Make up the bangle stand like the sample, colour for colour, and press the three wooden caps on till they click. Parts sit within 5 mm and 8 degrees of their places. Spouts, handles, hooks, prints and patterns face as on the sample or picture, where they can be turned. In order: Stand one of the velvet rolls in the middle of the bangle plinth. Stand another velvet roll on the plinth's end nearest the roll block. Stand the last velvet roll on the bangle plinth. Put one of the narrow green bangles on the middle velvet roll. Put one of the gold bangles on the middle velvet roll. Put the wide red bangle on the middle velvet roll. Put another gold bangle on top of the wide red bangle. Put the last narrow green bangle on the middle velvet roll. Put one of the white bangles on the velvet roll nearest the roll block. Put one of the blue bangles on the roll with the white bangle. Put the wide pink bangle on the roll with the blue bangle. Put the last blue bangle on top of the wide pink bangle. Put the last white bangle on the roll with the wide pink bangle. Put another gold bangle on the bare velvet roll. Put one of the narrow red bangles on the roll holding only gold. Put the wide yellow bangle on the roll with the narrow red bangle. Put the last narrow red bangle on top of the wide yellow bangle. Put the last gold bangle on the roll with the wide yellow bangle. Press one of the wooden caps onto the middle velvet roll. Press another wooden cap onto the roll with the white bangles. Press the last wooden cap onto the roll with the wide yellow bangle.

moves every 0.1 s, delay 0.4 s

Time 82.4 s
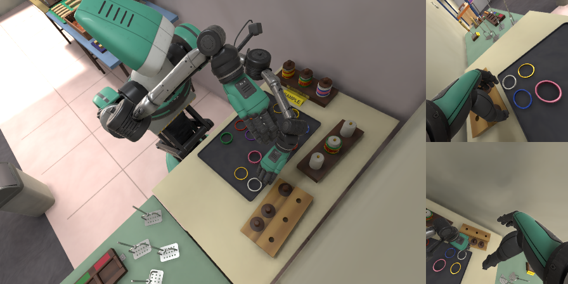C558 R503630339500600500562500421096t515488623i521606624m504606625r487607622l472604602e415626349 L505725343502600500580499560069t515496624i522411625m504411625r487411622l474412609e507679436

L497514499
Le500499500
hold
L500499500
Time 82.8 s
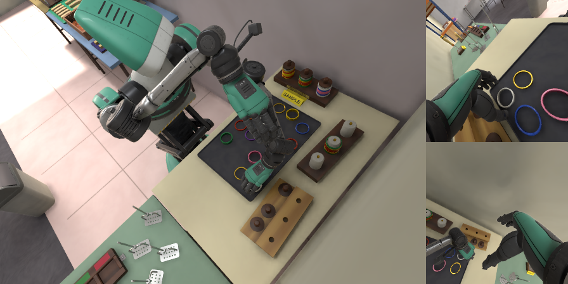C558 R503630339500600500562500421096t515488623i521606624m504606625r487607622l472604602e415626349 L495734339501600500589499545069t515496624i522411625m504411625r487411622l473411609e501683429

hold
L500501501t500496500i499504500m500503500r500503500l500501500
L500508500t500493500i499507500m500505500r500505500l500503500
L499515499500500501500m500505500l499502500
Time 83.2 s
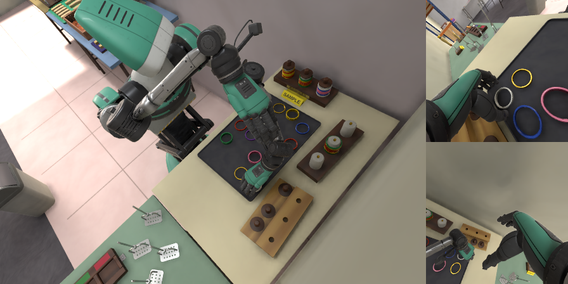C558 R503630339500600500562500421096t515488623i521606624m504606625r487607622l472604602e415626349 L495736339502600500589499545069t515496624i522411625m504411625r487411622l473411609e501683428

L499516499t500494500i500506500m500505500r500505500l499499499
L500511499t500495500i500506500m500505500r500505500
L499506500t500495500m500505500r500505500l499497498
Lt500500501i500499500m500505500r500505500l499492498
Li500499500m500505500r500505500
